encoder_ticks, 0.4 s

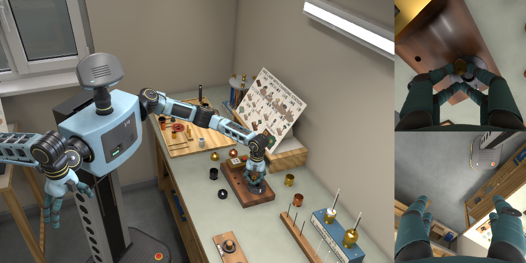R joints 37 135 -9 116 -42 102 102, 271 -389 424, 0 0 -100, 0 100 0, 112, tips 19 -66 131, 19 66 131, -19 66 131, -19 -66 131. L joints 60 37 -53 60 -119 92 29, 584 333 72, 0 0 -100, 97 26 1, 18, tips 19 17 131, 19 -17 131, -19 -6 127, -19 6 127. Torso joints 765. Base. Camera 920 -759 1175, -41 69 -59, 86 51 0
2469,3581,1945,3366,1570,3209,3213,112,19,-66,131,19,66,131,-19,66,131,-19,-66,131,2736,2472,1441,2730,694,3098,2383,18,19,17,131,19,-17,131,-19,-6,127,-19,6,127,765,0,0,2048

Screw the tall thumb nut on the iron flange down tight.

2470,3581,1944,3367,1570,3209,3213,112,19,-66,131,19,66,131,-19,66,131,-19,-66,131,2733,2518,1405,2793,737,3088,1999,4,19,1,125,20,7,120,-19,5,122,-19,-5,122,765,0,0,2048
